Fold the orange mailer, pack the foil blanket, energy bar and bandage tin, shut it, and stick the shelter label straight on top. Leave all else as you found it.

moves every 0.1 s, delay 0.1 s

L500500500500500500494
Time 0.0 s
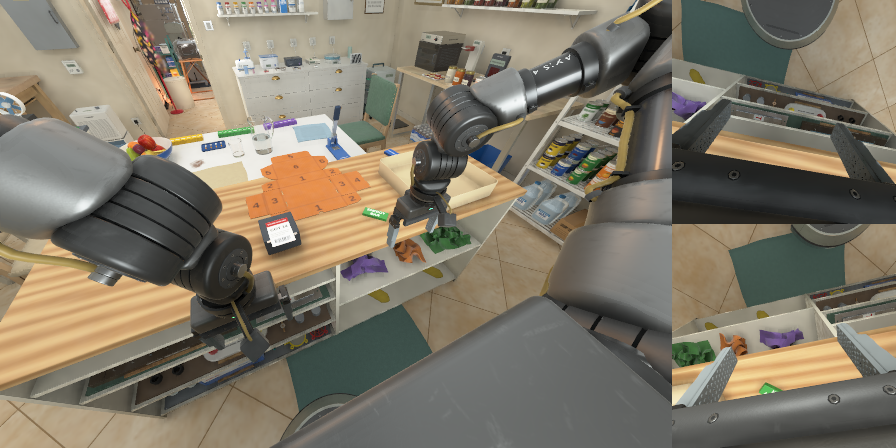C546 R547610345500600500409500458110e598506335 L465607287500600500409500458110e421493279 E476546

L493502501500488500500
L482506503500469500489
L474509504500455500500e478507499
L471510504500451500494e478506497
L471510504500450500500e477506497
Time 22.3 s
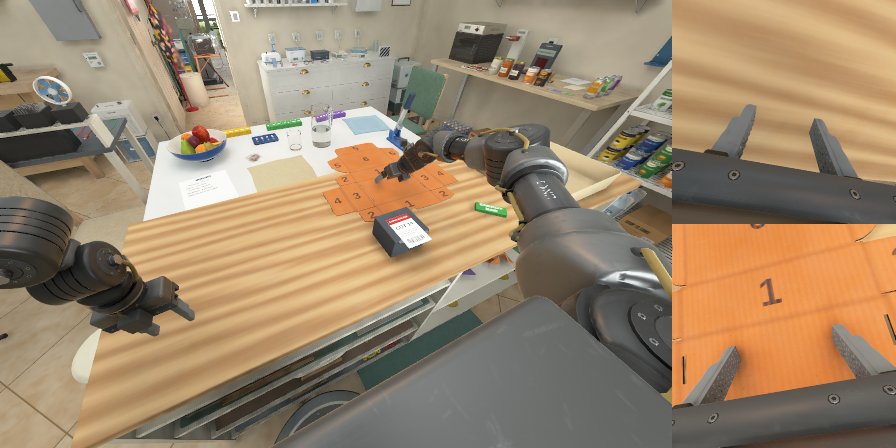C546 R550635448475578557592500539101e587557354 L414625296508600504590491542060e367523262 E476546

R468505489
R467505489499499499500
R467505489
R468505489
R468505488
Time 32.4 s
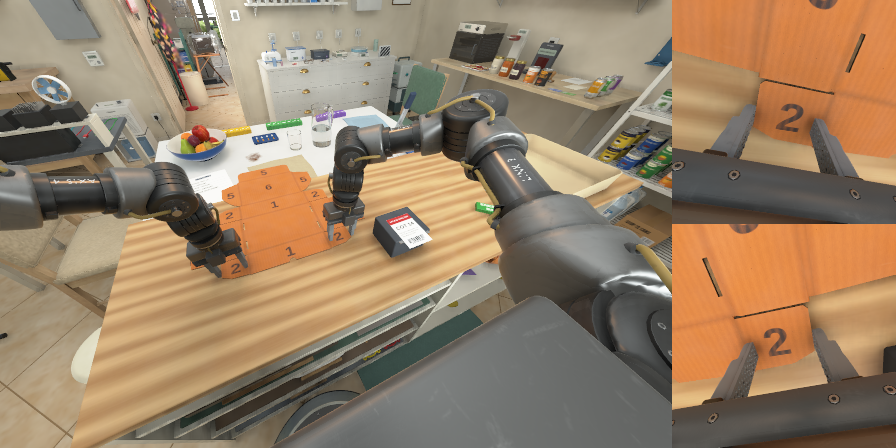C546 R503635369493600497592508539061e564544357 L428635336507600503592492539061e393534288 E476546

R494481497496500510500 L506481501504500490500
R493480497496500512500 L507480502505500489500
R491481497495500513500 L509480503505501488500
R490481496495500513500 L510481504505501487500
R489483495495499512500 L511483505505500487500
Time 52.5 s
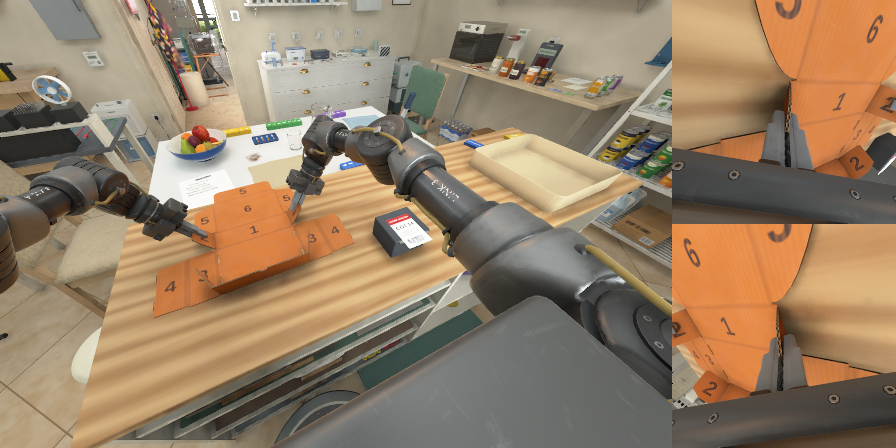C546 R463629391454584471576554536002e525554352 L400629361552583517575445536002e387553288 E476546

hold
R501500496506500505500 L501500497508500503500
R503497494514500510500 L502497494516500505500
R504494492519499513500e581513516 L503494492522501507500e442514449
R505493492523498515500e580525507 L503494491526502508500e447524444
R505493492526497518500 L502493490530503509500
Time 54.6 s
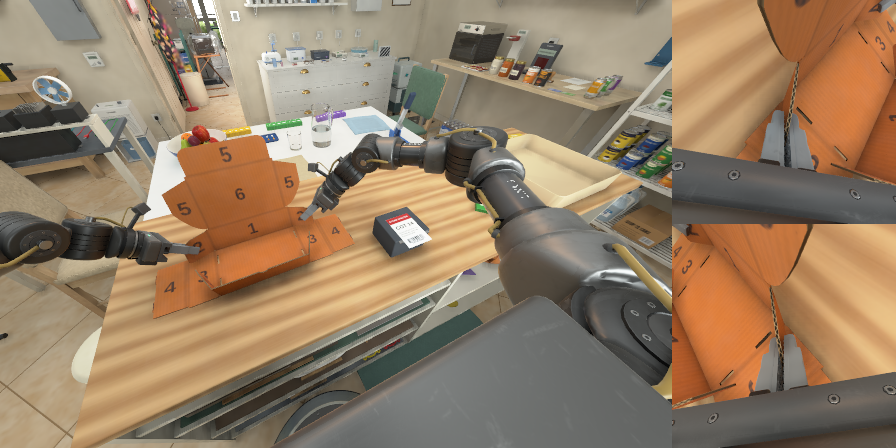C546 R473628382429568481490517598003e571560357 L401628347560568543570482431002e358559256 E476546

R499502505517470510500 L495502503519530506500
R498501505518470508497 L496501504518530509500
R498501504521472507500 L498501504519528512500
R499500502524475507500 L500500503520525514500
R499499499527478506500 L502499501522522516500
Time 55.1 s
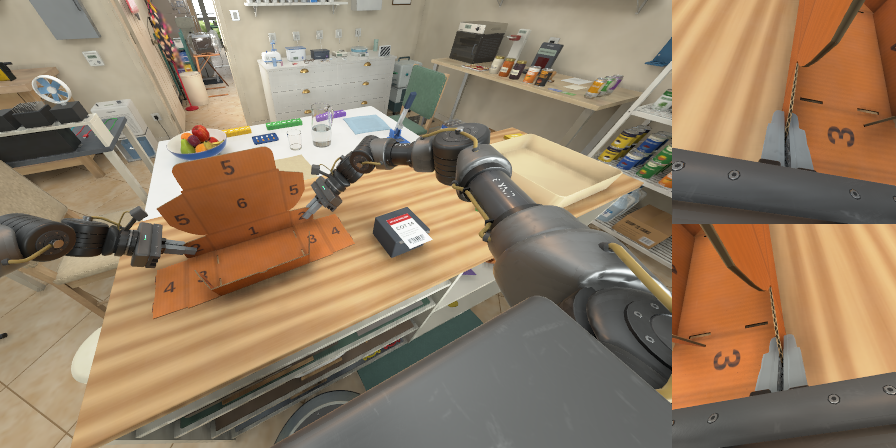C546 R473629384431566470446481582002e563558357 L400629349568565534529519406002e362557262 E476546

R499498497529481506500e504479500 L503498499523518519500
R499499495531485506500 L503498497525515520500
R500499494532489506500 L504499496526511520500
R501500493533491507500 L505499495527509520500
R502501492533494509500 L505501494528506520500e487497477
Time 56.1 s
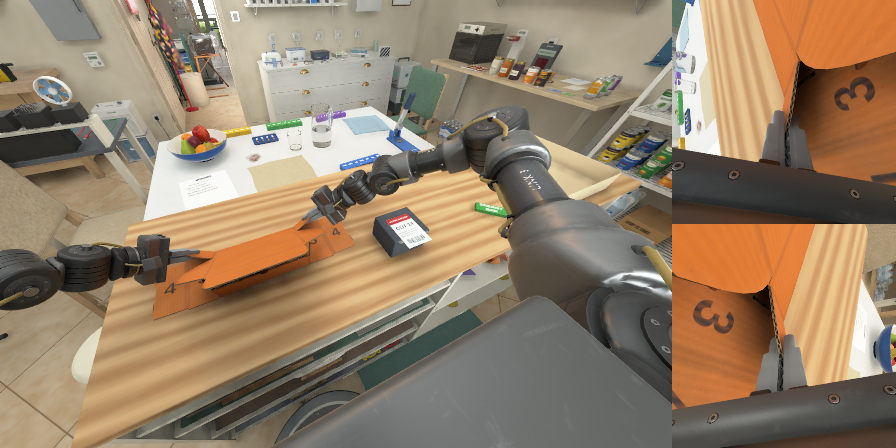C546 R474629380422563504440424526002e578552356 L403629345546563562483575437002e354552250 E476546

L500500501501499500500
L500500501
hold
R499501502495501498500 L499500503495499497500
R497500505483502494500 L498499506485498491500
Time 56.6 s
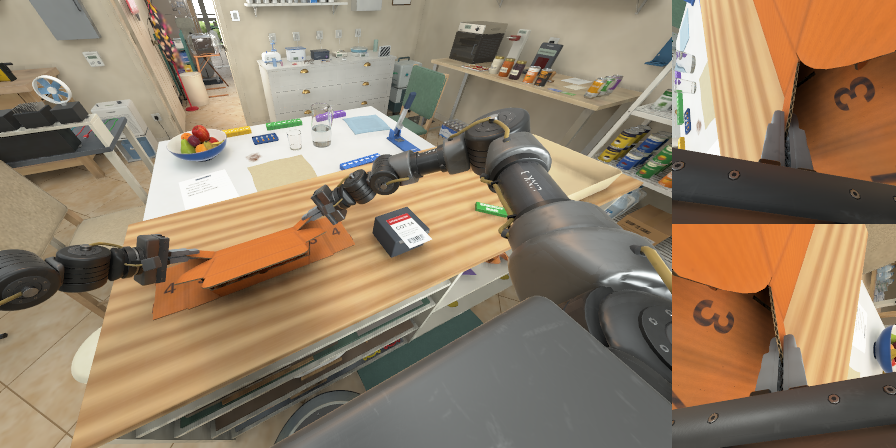C546 R474629380423563503440425528002e577552356 L402629345547564561484574435002e354552250 E476546

R497499507473504492500 L497498508476496485500
R496499508468506491500 L496499508473494482500
R497500507468509491500 L496500507472491481500
R497500506469511490500 L497501505472489482500
R498501504470514490500 L498501504473486484500
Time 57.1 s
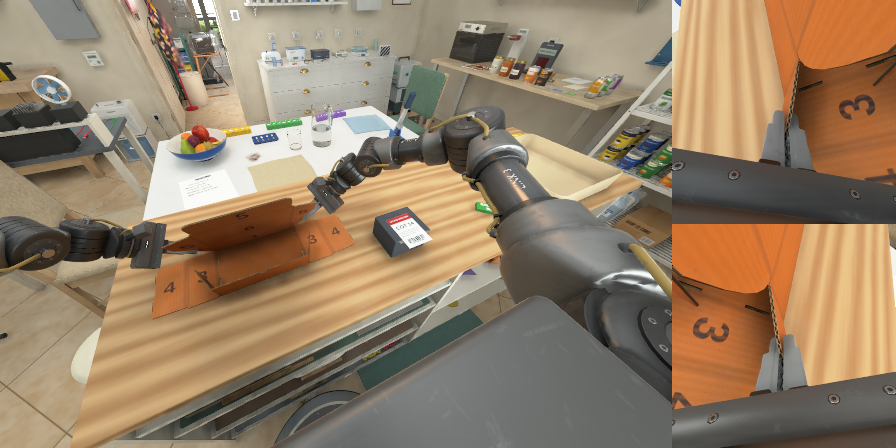C546 R473628383432569474437464568002e565552358 L400628349563568536513536408002e361552261 E476546

R499502503472517489500 L498502502474482486500
R500502501476521487500 L499502500474479490500
R501502499482524483500 L500503498476476497500
R502502496488526482500 L502501495478473503500
R502501494493526483500 L504500493482470505500
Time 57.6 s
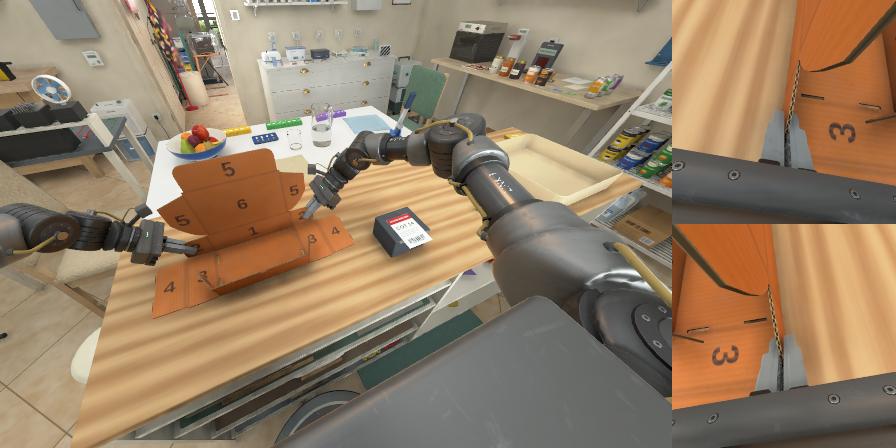C546 R473629384437573473461501592003e561554358 L400629348560573532548499412003e363554263 E476546

R502500493496522488500 L507499491487469504500
R501499494497516492500 L509500491492467503500
R500500495498512495500 L511500492494466503500
R499500496499511497500 L512500493496466503500e495496493
R500500496500511498500 L513499494497467504500e502494504
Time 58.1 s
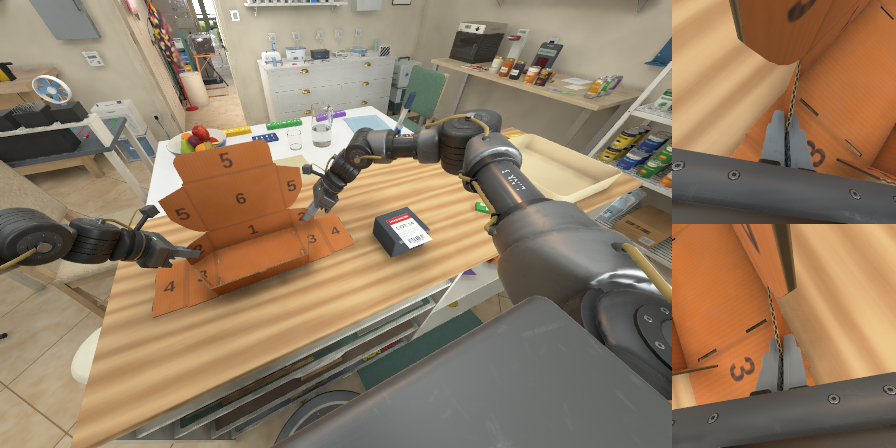C546 R474629381440579487492510599002e567553358 L404629344530581551591492459002e358554256 E476546

R500500495500510498500 L514499495497467504500
R500500495500510497500 L514499497496466503500
R499500496500511497500 L514500499496466503500
R499500496500511498500 L514499501497467504500
R499500496500510498500 L514499502497467504500e544485550
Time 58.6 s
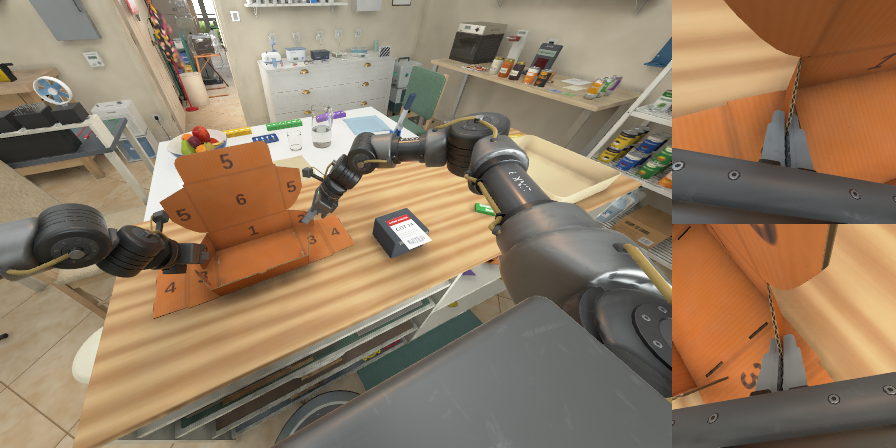C546 R474630379441581497509510599002e570554357 L410629343498584554599496511002e366551268 E476546

R499499496500510498500 L514499503497467504500e553485552
R499499496500510498500 L514500505497466504500e562478550
R499499496500510498500 L513500506497466503500e569473546
R498499496500510498500 L511500508497467504500e574470539
R498500497500510498500 L509501509497467504500e576476532
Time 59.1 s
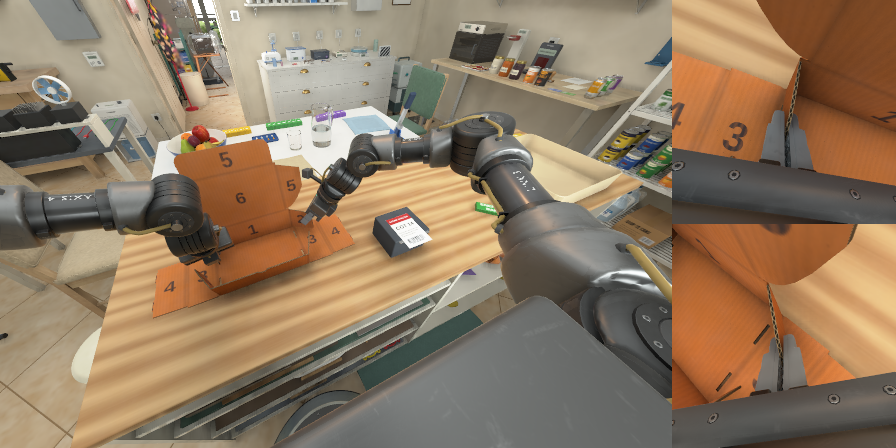C546 R474629377443582508527510596002e570553357 L416628346464585538576503565002e397539292 E476546

R497500497500510498500 L507501510498467505500e575488526
R497500496500510497500 L506501511498466505500e571500520
R497500496500510497500 L504501512498466505500e569512516
R498500497500509497500 L503501510499472505500e557519511
L502500505500485504500
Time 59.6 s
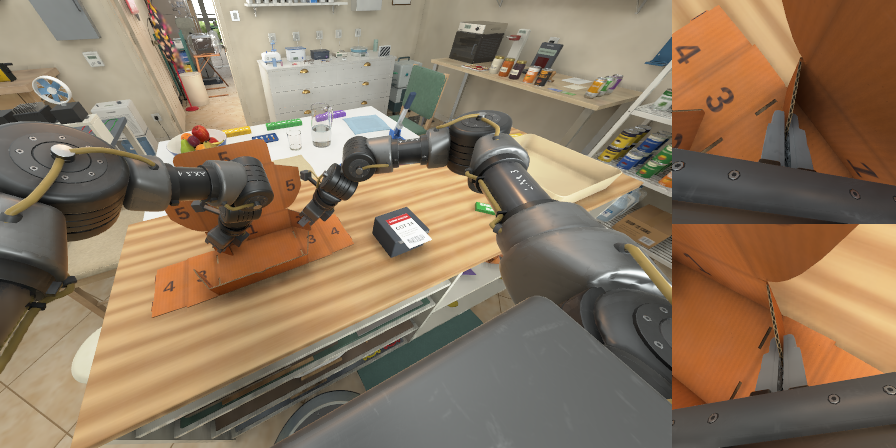C546 R472628375447583518544509589002e568553357 L419629351446584507530511595002e430540302 E476546

L501500501501495502500
hold
R499500497500504498500 L498499497501506501500
R498500495500514497500 L496499494502517500500
R495500492501523496500 L494499491502527498500
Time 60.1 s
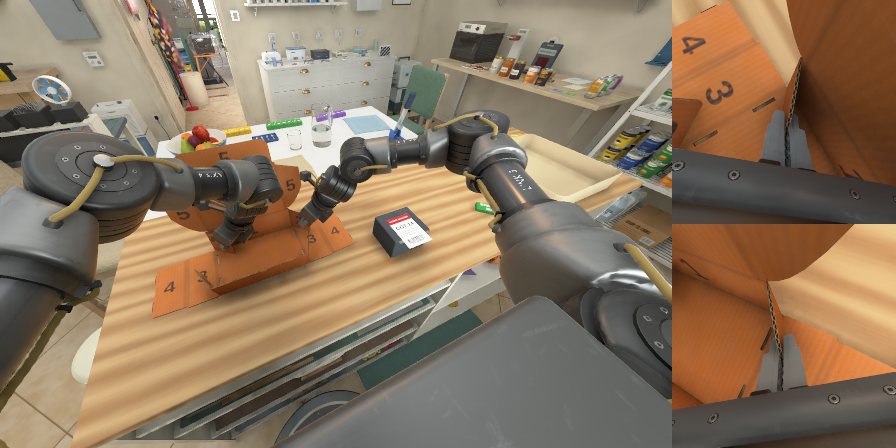C546 R472628374451584525555508583002e566552357 L419628350447584514540510591002e427538301 E476546

R492499491501528494500 L492499488502531497500
R490499491502530494500e444486499 L491499488502532496500
R490499492502531495500e438484495 L491499490503532496500
R490500493502532495500e430482489 L491500492502531496500e440494475
R489500494502533495500e424476482 L491500493502530496500e437506472
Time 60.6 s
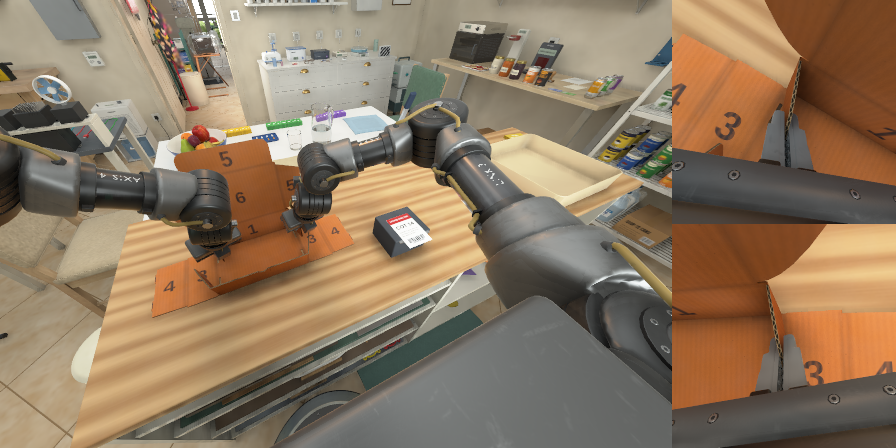C546 R468628371474586545587501549002e540546356 L416628346466585539579504561002e402529292 E476546

R487500496502533495500e421472473 L489500494502529495500e436509467
R487500497502533495500e425474467 L488500496501529495500
R488501499502533495500e428481461 L489500497501529496500
R489501501503533495500e435494460 L490501498501528496500
R488501503504533495500e441509460 L490501499501528496500e456519462
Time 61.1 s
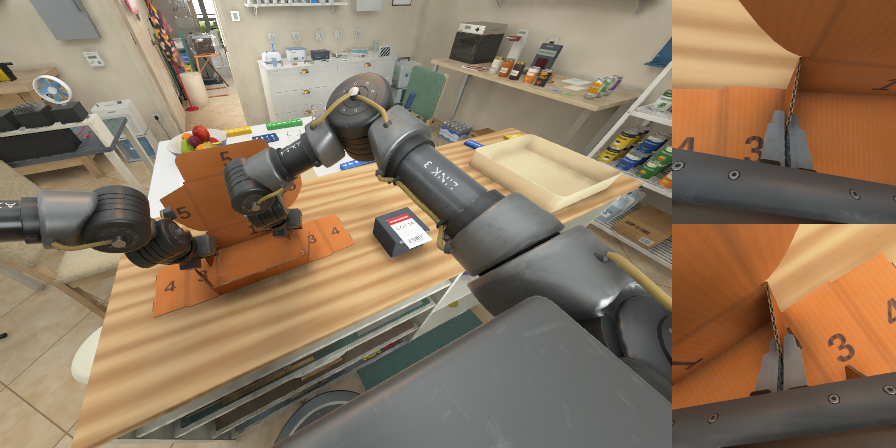C546 R461628370513585551599492488002e505536340 L410628344498585553599496511002e375533275 E476546

R488501504504532495500e444519458 L489501500501527496500e463521465
R490501503503527496500e454521462 L490501501501522497500e475516474
R494500501503515498500 L494501500500513498500
hold
hold
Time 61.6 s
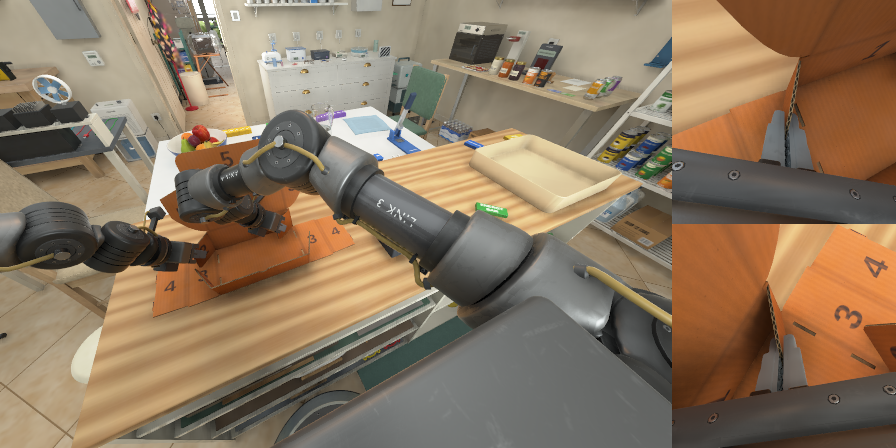C546 R458629370531583546590489459002e488543326 L407628344515583553599492485002e364539263 E476546

L502500500
hold
L499500499498500501500
R499499500
R500499500
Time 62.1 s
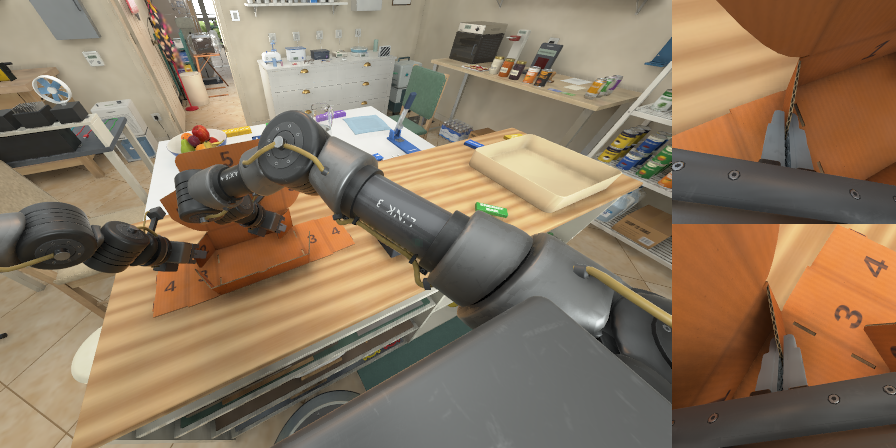C546 R458629370531583546591489459002e488543326 L407628344514584553599492486002e364539264 E476546

hold
R499499500
hold
hold
R504499499500488501500 L501500500497499500500
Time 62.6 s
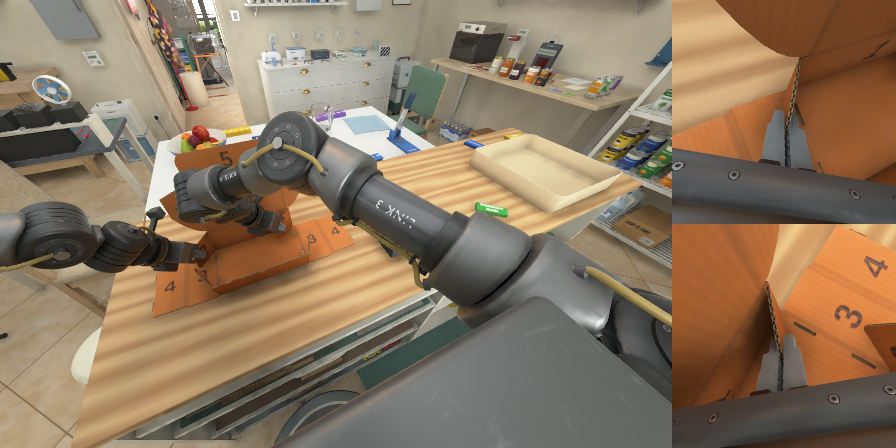C546 R458629370531583546591489459002e488543326 L407628344514584553599492486002e364539264 E476546

R508498498499477502500 L502500500496497500500
R512498498497471503500 L503500500496497500500
R512498499497471503500 L503500500496496501500
R511498500496470504500 L502499501497496501500
R510499501496470504500 L501499501497496501500
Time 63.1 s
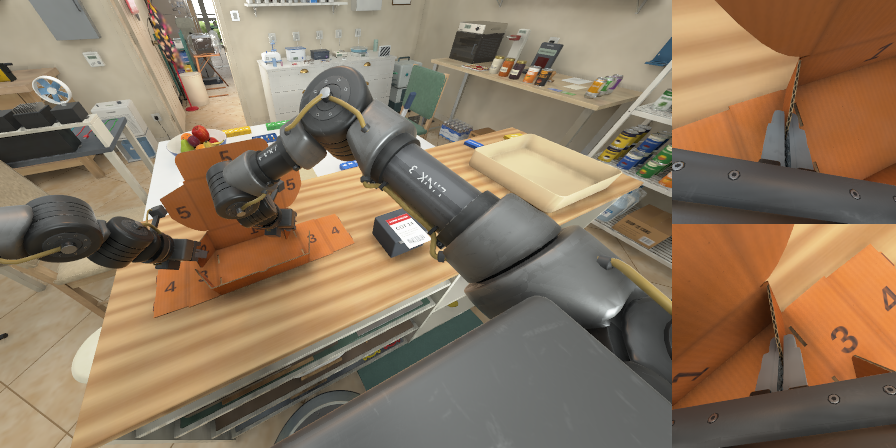C546 R463628370504586551600493505002e507531340 L408628344511586549599491492002e366538266 E476546

R511499502496471504500e555493527 L501499501498497500500
R511499503495471504500e558500526 L502499500498496500500
R511499504495471504500 L502499501498496500500
R510499506495470504528 L502499501499496500528
R509500507494469505500 L502499501499496500500
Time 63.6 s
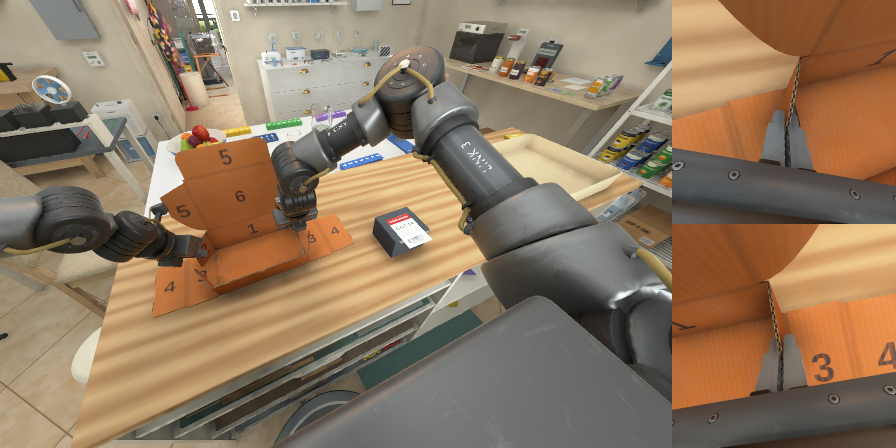C546 R468627372471589536581503558009e536530352 L408627344508588546600491500004e368536269 E476546

R509500508492468505540e559516513 L501499502498497499540
R509498510492470504539e550518509 L496497502497506497540
R511494510492474504526e538510504 L491493499497515494530
R518476504494484502500e532490498 L485476488498514494500
R527460499495495499480 L480461477497505496482
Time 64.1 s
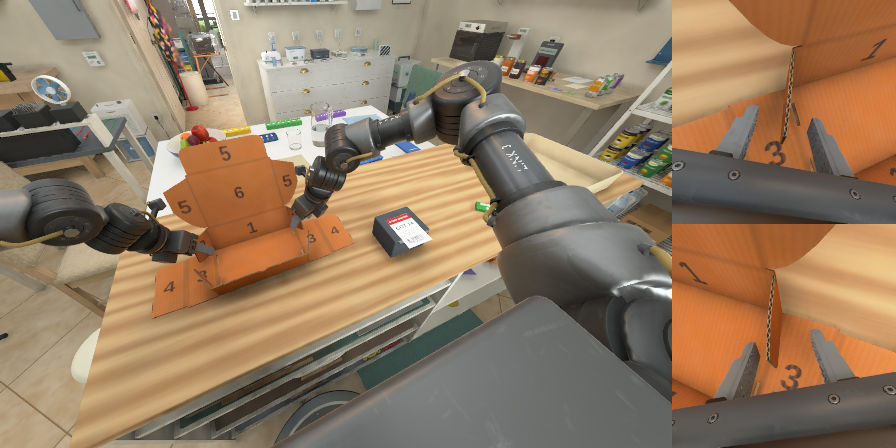C546 R474623375456589511552515584057e559533355 L405623342519589540598484488056e366534264 E476546

R537461497492509494500 L476461469491492497500
R545476499487519489461 L473475466483482497461
R545488503484524486500 L471487469478476497500
R542495505484525485473 L470495472478475498463e506484500
R540503505487525482500 L470503472478475502500
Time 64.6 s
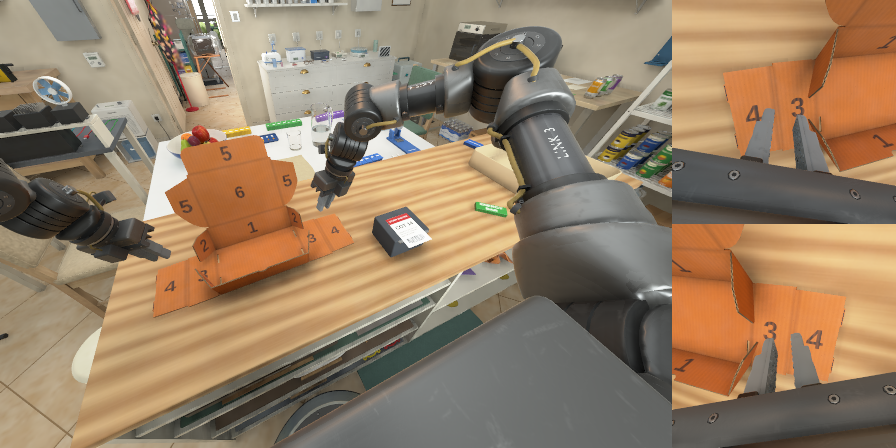C546 R496612376476597500579519558000e567523352 L391612326515597518595481525001e364524256 E476546

R539512504491522478500 L471512472479478507500
R533527505501515474500e461508504 L475528478481485517500e520507532
R524539507508507473500 L479540486484493523500e526518542
R513532506508502481500 L488532494490499518500
R505514504504500491500 L494514499
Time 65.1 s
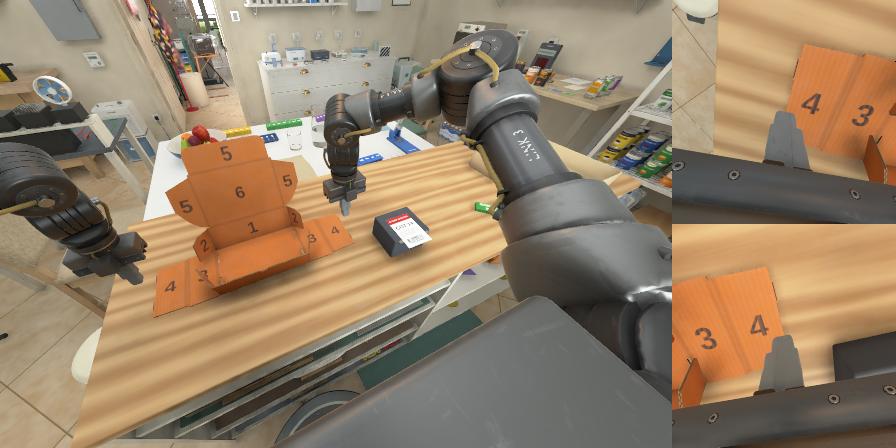C546 R508624379511599505590488543000e551526353 L381624318490599494590512543000e372527269 E476546

R502501500
L501498497500500501500
L501500499
hold
hold
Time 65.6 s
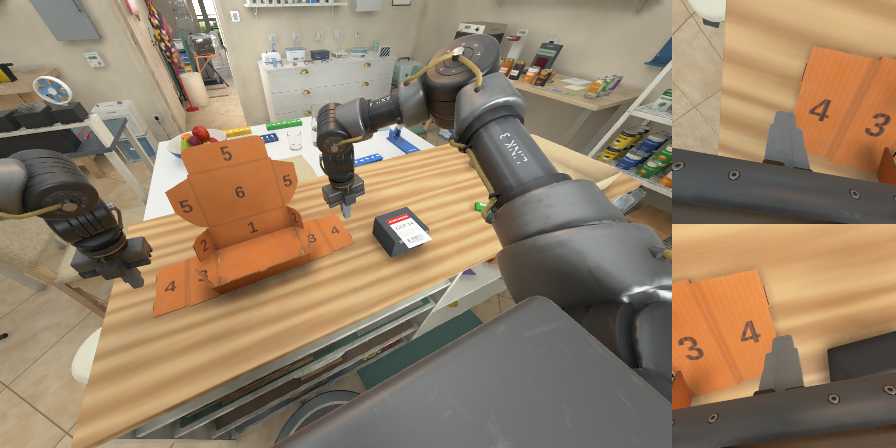C546 R508624379512599506589486543000e549527354 L381624318488599494589514543000e373527270 E476546

hold
R501500499 L500500499
R501501500
L500501501
hold
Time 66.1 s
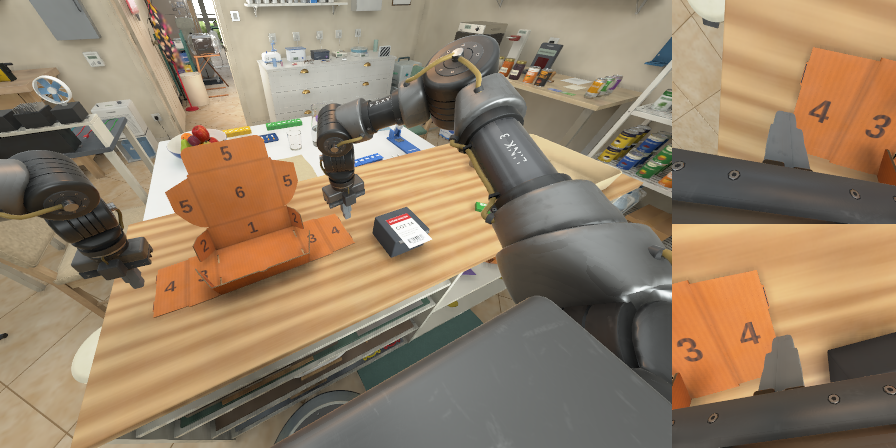C546 R508625379513599506589486543000e549527354 L381624318488599494589514543000e373528271 E476546

hold
hold
R503516502 L498516500
R506531504500501500500 L496531500
R506533504 L495533500
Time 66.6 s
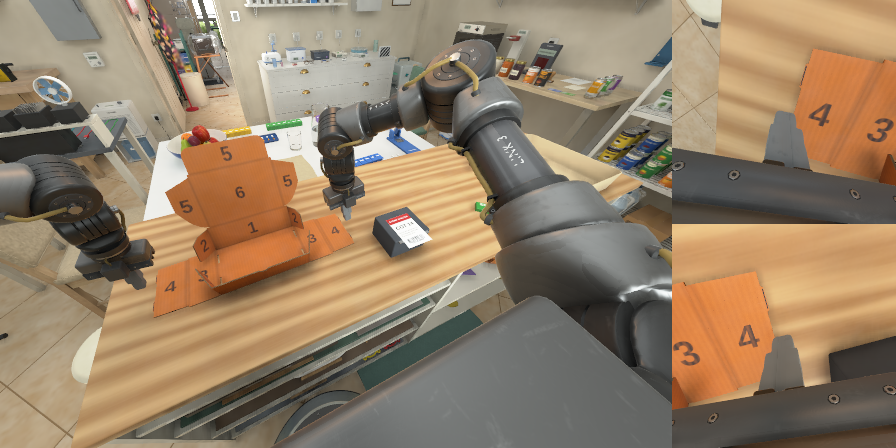C546 R509630380513599506589486543000e549531355 L380630319488599494589514543000e372532272 E476546

R502522503 L497522501
R499511499500500502500 L500512500501500499500
R496505497499500504500e507508502 L504505500502500497500
R495502497498500505500e510508502 L506502502503500496500
R495501498498500504500e510508502 L506500503502500495500
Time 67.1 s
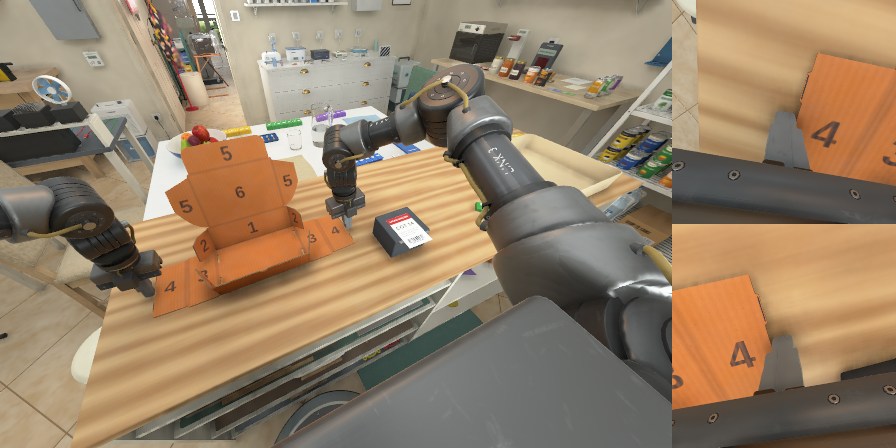C546 R509637380508600504590491542000e551537357 L381637319491600496590509543000e371536272 E476546

R495497498498500504500e509503501 L505497503502500496500
R496493499498500503500e508498500 L503493502502500496500
R496487498498499504500e508494499 L504487502502501496500
R495483497498499505500e510492499 L505483502502501495500
R493481496498500505500 L507481503502500495500
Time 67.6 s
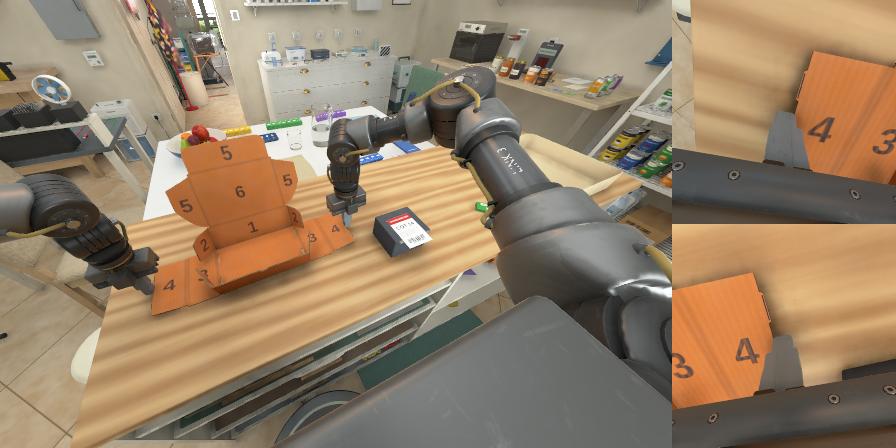C546 R508632380503600501590497543000e556536356 L382632319498600499590503543000e369535268 E476546

R490480496498500505500 L509480504503500495500
R488481494497500506500 L512480506503500495500
R485481493497499506500 L514481507503500494500
R484484493497499506500 L515483508502500494500
R486487494498500505500 L513487507503500495500
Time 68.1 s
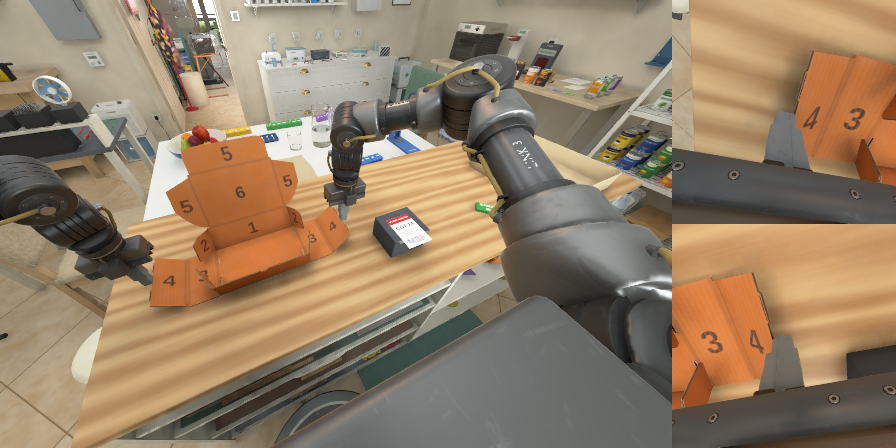C546 R503623377495600497590506543000e559532356 L387623322506600502590494543000e367530265 E476546

R499492500502500503500 L501493501504500500500
R513500506506500500500 L487500494504500504500
R521514509509500497500 L479514490503500509500
R521525509509500494500 L479525490501500511500
R514521507506500495500 L486521494500500508500
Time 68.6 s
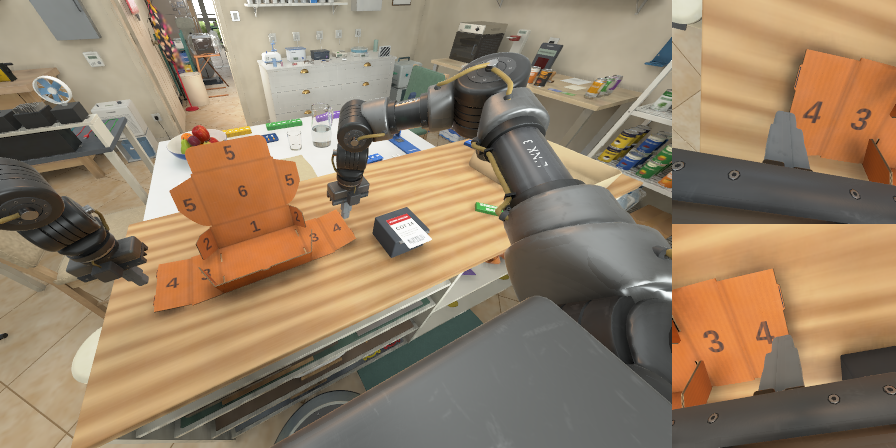C546 R509627380497600507590499543000e563533356 L381627319496600507590501543000e365532263 E476546

L494510498
R501501500
hold
hold
hold
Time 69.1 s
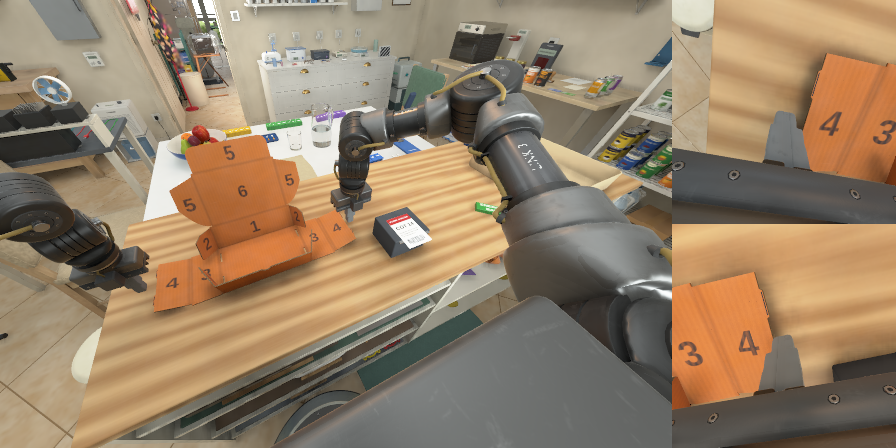C546 R510629381499600510590497543000e563534356 L379629318493600507590503543000e365533263 E476546

R503500503 L503500502
R505502504 L506502503
R505513503501500499500 L506512503500500502500e506504509
R501523500502500500500 L504522502501500502500
R495520498502500504500 L505520503504500498500
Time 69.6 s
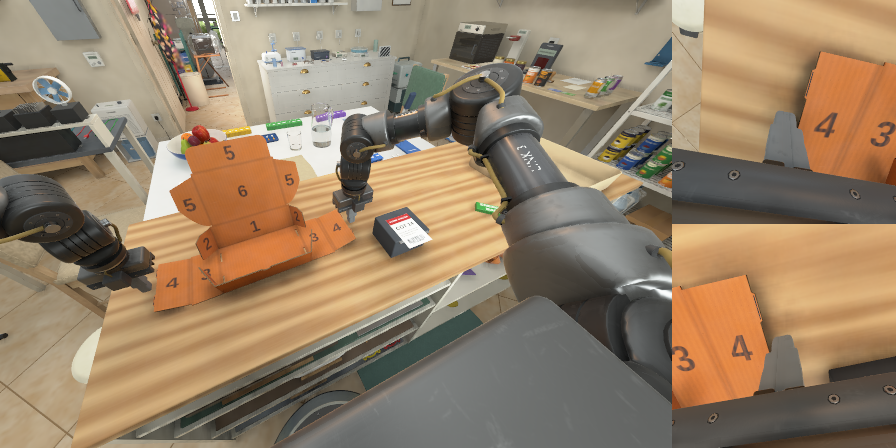C546 R511635381499599511590496543000e563537356 L381635319492599507590504543000e366534265 E476546

R491507497501500510500 L507508504508500493500
R489487496500500516500 L509488505513499490500
R489473496500501521500e543497493 L510473506516499487500
R485466494500502524500e547496490 L515465508518499485500
R482466493500502524500 L517465509518498484500
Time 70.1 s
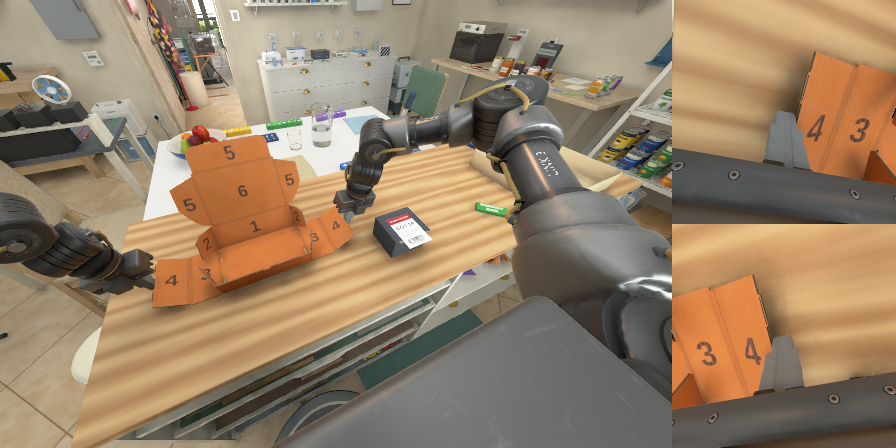C546 R506628380473595512589520542000e579539355 L386628323509596528588480542000e357537252 E476546

R480468491500502521500 L520469509516497486500
R480471489500502516500 L521471509513497489500
R479474487500502511500 L523474508509498493500
R479478488501501506500 L523476509505499497500
R477481488502501501500 L524480510502500501500e510483515
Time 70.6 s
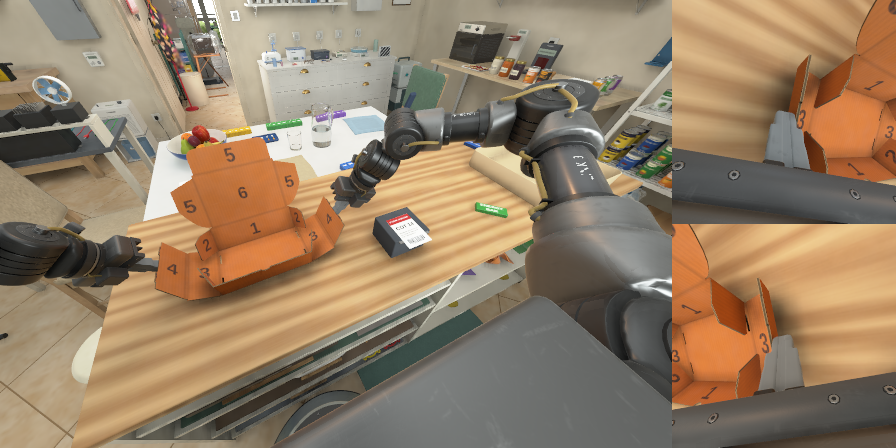C546 R495613374450586514582542539000e589538352 L398612328521585548582458539000e353537242 E476546

R475484489502500496500 L525484511498500505500e517479527
R474485489502499493500 L525487512496500507500e523477534
R474488488502499491500 L526488513494501507500
R473491488502499490500 L526491513493501507500
R473494488501499490500e449479501 L527493513493501507500
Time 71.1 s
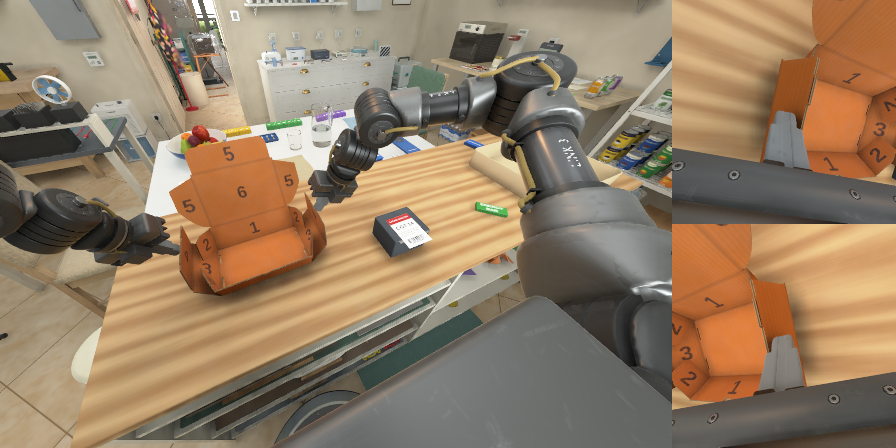C546 R484606368460590516586531541000e571528354 L409606333513590541586469541000e364525258 E476546

R472497488501499490500e447480498 L528497513493501507500
R473500488500500491500 L527499512494501506500
R482501492 L518500508
R495501498 L504501502
R514501507499500503500 L485501494502500497500
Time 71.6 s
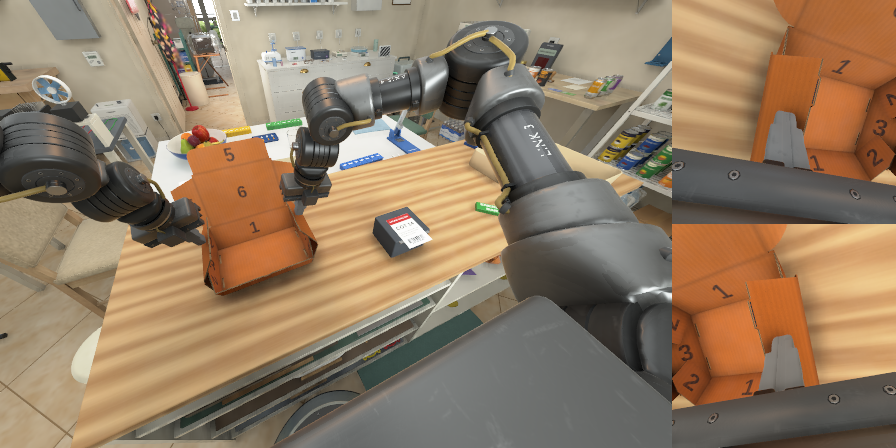C546 R474605364470594516589521542000e553522353 L419605337506594534588479542000e376520270 E476546

R530503514498500506500 L471503486503500494500
R538507518498500508500 L463507483504499493500
R539511518498500509500 L462511482505499493500e463519457
R536517517497500509500 L464517484505500492500e466523457
R533522515497501509500 L467522485505500492500e470527459
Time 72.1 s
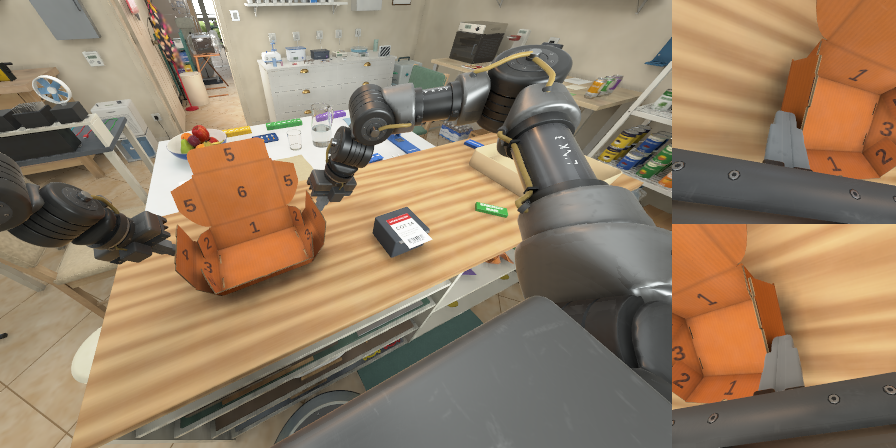C546 R490610372458590513585534541000e578531353 L402610329516590540585466541000e359529252 E476546

R531525514497501508500 L468525486505500493500e475528462
R530526513497501508500 L470522486503500494500
R519518508497500510500 L479497490493501500500
R508509503497501511500 L490470496482500506520
R502502501498501509500 L506461505479487506500
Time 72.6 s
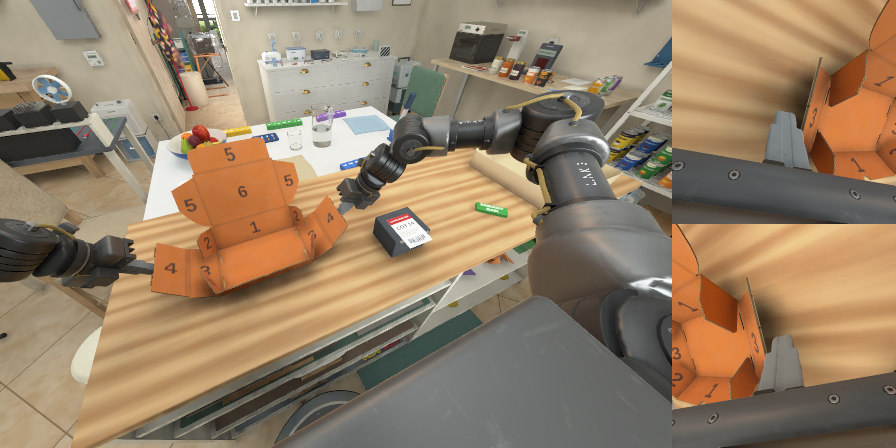C546 R502619377445583509579549537000e597544350 L391612324521592535584465542000e356531245 E476546

R501502501498501507500 L517471510481470503540
R499501500499500505500 L521483512485459501500
R498500499499500504500 L521491512489457499540e531485538
R499500499499500503500 L522494512491456499500
R500500500499501503500 L524495513492456499532
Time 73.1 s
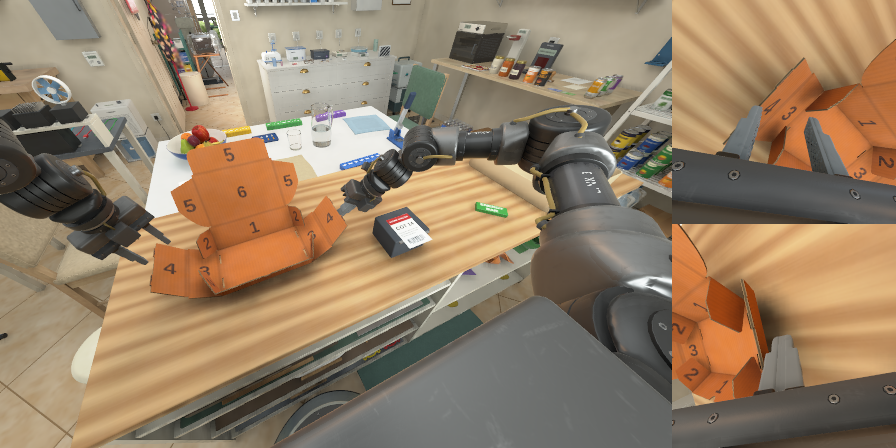C546 R501620377438578507574556536000e600548348 L400603329504598518540482590059e370521264 E476546

R500501500499500503500 L526495513492456498500e534491532
R500501500499500503500 L525496512492456498526e537487529
R500500500499500503500 L524495512492456498500e539486527
R500500499499501503500 L523495511493459499500e537490524
L515496507496473499500e524494515
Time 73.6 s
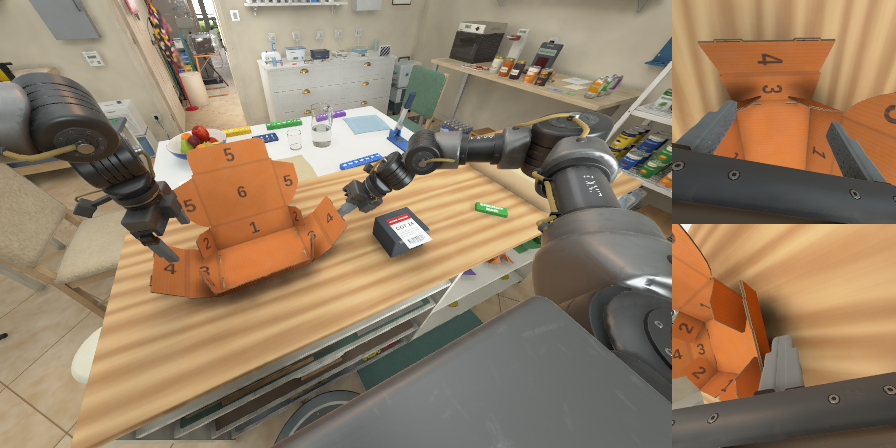C546 R501620377434575506572561534000e602549347 L412601336499600505467495594099e388516278 E476546

R500500499500500501500 L506499503498488500500
hold
hold
R499500500
hold
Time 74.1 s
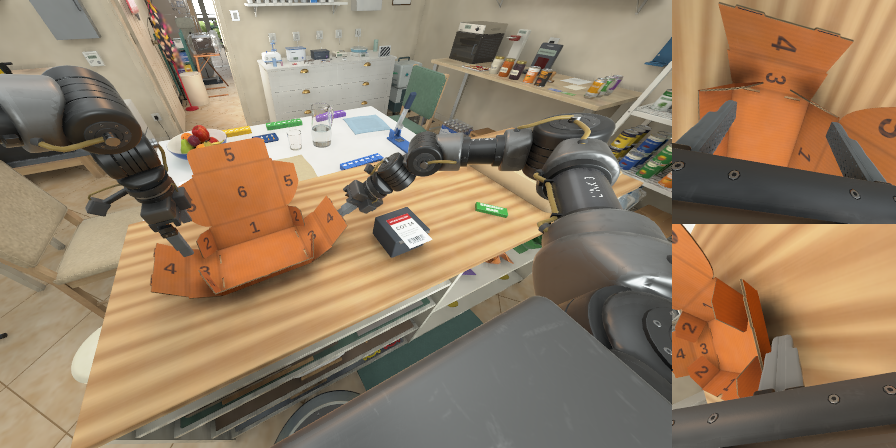C546 R501620377433574506571561534000e602550347 L413601337498600503457497590099e391515280 E476546

hold
L500499499
hold
L500499499
hold
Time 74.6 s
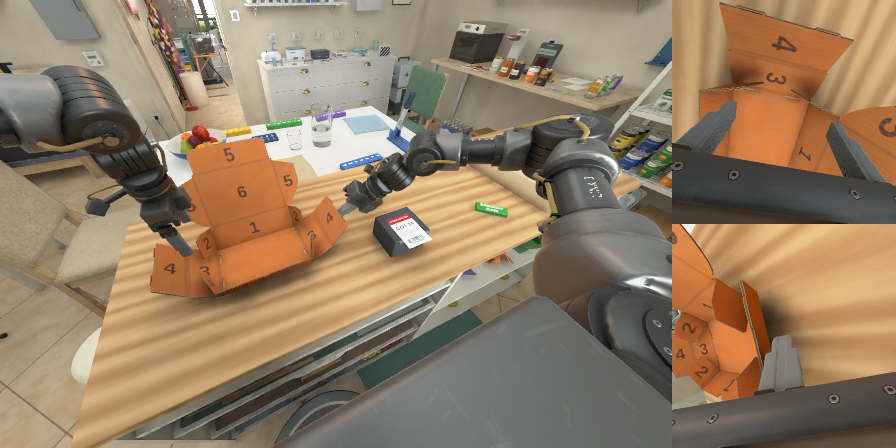C546 R501620377433574506571561534000e602550347 L413600336498600503457497590099e390515280 E476546

hold
hold
R501501499 L500512498500501500503
R501501498 L501525497500501500507
R501502498 L501532496
R501502498500499500500 L501531497
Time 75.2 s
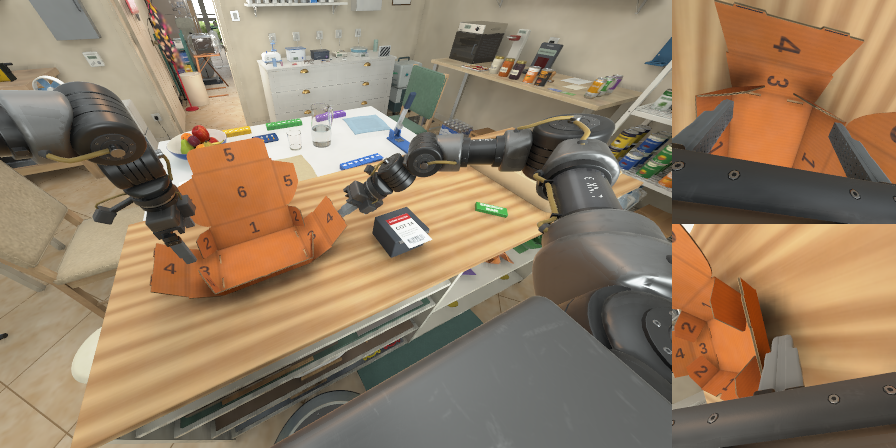C546 R501621376433574506571561534000e602550347 L414608335498600503458497591106e389520281 E476546

L500525497
L501519498500501499483
L502510500501501500500
L504506501501500500469
L505505501
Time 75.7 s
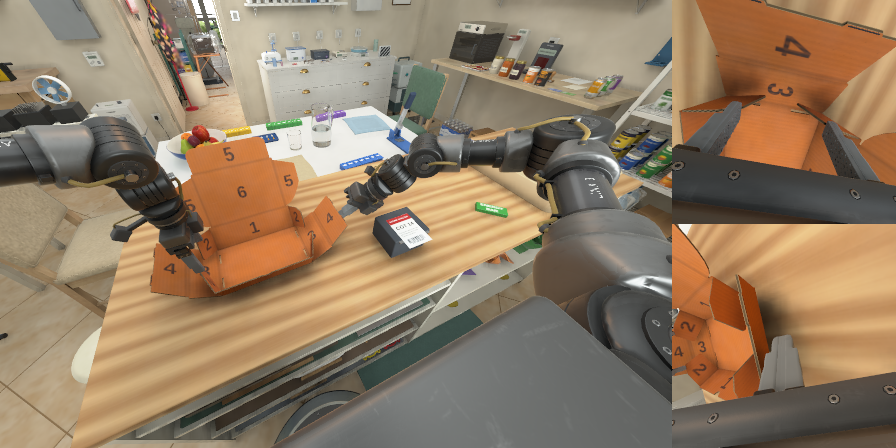C546 R502621376433574506571561535000e603550347 L415617335498600504458496591072e387525282 E476546

R499499500500500500512 L505504501501500500495
R495492498499500502500 L504504501
R490484496498500503525 L503504501500500500495
R486481494498500504500e498492501 L503505500500500500500
R483482493498500504528 L503505500500500500494
